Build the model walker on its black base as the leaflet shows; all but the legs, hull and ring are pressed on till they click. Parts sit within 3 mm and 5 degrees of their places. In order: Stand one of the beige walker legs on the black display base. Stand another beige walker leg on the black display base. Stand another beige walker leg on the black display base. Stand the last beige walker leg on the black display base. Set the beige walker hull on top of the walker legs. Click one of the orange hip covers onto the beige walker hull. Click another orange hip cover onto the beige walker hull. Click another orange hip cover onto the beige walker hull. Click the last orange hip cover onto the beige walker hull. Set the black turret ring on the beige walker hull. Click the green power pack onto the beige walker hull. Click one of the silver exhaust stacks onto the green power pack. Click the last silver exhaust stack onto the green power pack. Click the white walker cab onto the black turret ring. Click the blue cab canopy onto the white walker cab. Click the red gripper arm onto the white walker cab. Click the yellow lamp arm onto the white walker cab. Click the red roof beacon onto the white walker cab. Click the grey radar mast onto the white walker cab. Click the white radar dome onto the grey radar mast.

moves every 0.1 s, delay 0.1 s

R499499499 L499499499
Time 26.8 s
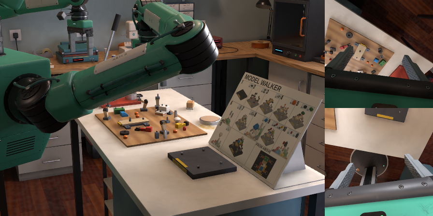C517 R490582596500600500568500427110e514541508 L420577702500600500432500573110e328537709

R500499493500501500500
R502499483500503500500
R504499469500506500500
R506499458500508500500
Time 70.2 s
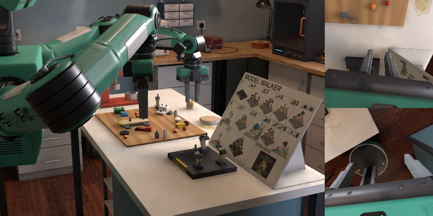C517 R487582521500600500507500400110e456551436 L526617671501600499596500526026e440556713

L483496552500503500500e476504520
L483497551501502500500
L483496552501502500500
L483497552500503500500
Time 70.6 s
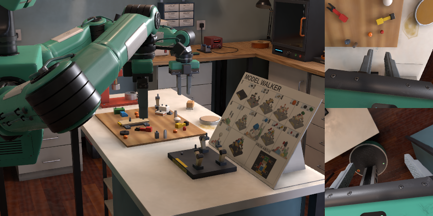C517 R487582521500600500507500400110e456551436 L519616694501600500597499523026e428558722

L483499552500503500500e479505513
L483500551e481504511
L483499551501502500500e482506510
L483500551500503500500e485505508
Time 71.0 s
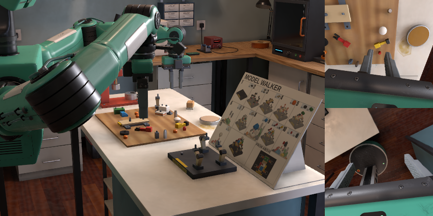C517 R487582521500600500507500400110e456551436 L513615716501600499598499519026e418561728

L484501552500503500500
L484501552501502500500
L483503551501502500500
L483504550500503500500e493506504
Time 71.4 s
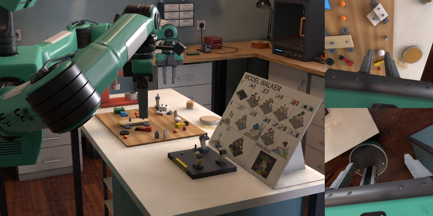C517 R487582521500600500507500400110e456551436 L506616739500600500599500515026e412564731

L483506551500503500500e495503502
L484508550501502500500
L485510547501502500500
L487512542501502500500
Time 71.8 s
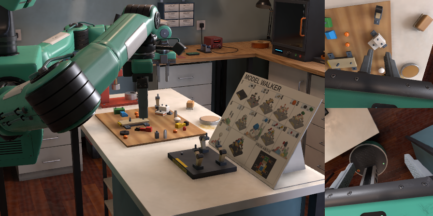C517 R487582521500600500507500400110e456551436 L499620760500600499599500511026e410566732

L488515535
L491516526501501499500
L494518517
L496516508
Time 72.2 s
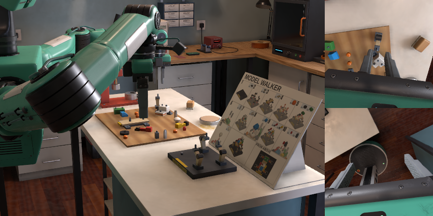C517 R487582521500600500507500400110e456551436 L495627775500600500600500509026e412570732

L498513503
L499508500
L499502499500500500500
L499499498
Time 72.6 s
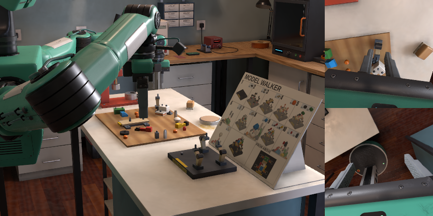C517 R487582521500600500507500400110e456551436 L494632776500600500600500509026e412572732

Le505497499
hold
hold
hold
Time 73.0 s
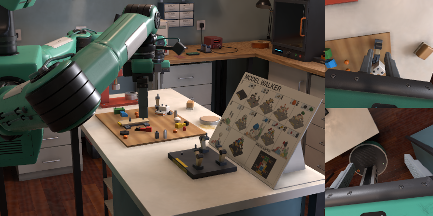C517 R487582521500600500507500400110e456550436 L495632776500600500600500509026e412571732

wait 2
L499498498
hold
L499499498
hold
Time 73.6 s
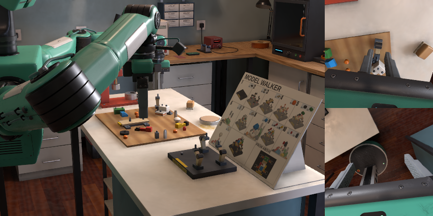C517 R487582521500600500507500400110e456550436 L494632776500600500600500509026e412571732

hold
L499505499500500500504
L498512499500499500500
L498519499
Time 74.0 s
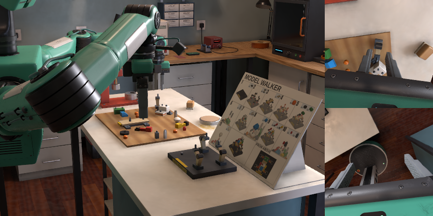C517 R487582521500600500507500400110e456550436 L494635776500600500600500510030e412572732

L499524499
L499524499
L500519499
L499512499
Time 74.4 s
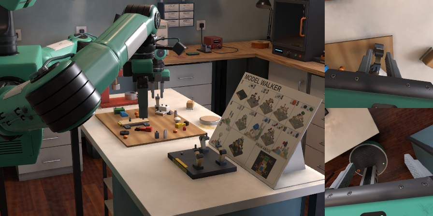C517 R487582521500600500507500400110e456550436 L494645776500600500599500510030e412576732

L499507499
L499503499
hold
hold
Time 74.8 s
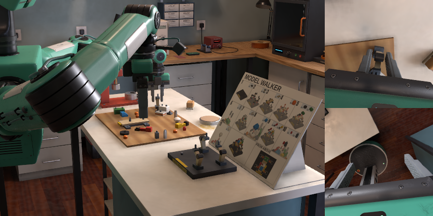C517 R487582521500600500507500400110e456550436 L494647776500600500600500510030e413578732

hold
L499498499500500500470
hold
hold
hold
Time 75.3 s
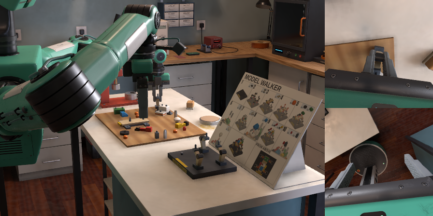C517 R487582521500600500507500400110e456550436 L494647776500600500600500510017e413577732

L499493498
L500484497e502492499
L501475490e499487500
L502469479500499500500
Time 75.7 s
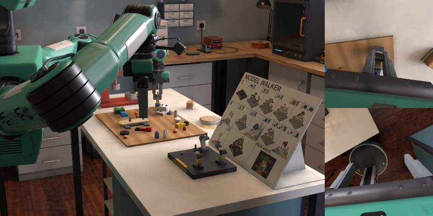C517 R487582521500600500507500400110e456550436 L495642774500600500600500510017e412574732

L503469467500498500500
L505473457500498500500
L506478451500497500500
L507483448500497500500e498492500
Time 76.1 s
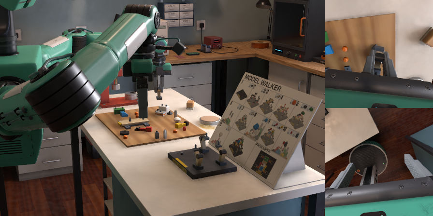C517 R487582521500600500507500400110e456550436 L497631757501600501599499513017e406570734

L506487447499497501500e501490498
L506490447499497500500
L507492446499497500500
L507494446499497500500
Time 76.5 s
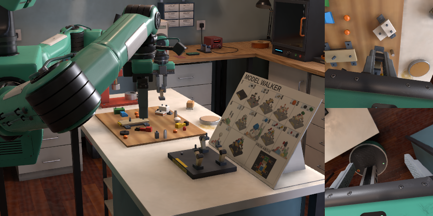C517 R487582521500600500507500400110e456551436 L500626735501600500598499518017e406567733

L507496445499497500500e513494495
L507497445e515492494
L507497446500498500500e517493493
L506498446500497500500e520495492
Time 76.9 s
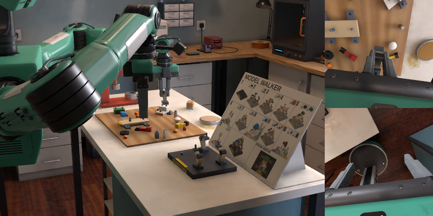C517 R487582521500600500507500400110e456550436 L503625712501600500598499521017e412564731

L506500446500497500500e523495490
L507501447499497500500e524495489
L507501447499497500500e526494487
L506502446499497500500e528494485
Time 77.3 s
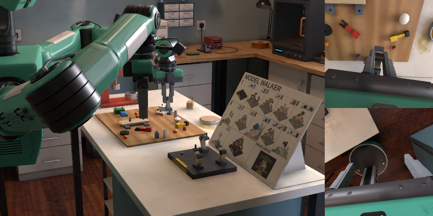C517 R487582521500600500507500400110e456551436 L506626689501600500596500526017e421562727

L506502446500497500500
L507503447500497500500
L507504447499497500500e532497479
L506506447499497500500e532496477
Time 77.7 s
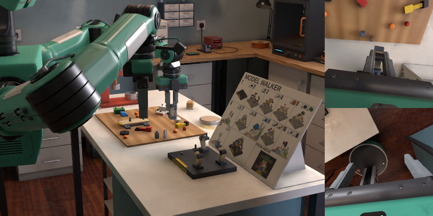C517 R487582521500600500507500400110e456550436 L510628665500600500595500531017e434560719

L506506448500497500500e532497475
L506507447500497500500e532499473
L507508449e531501472
L506509451499498499500e530503471
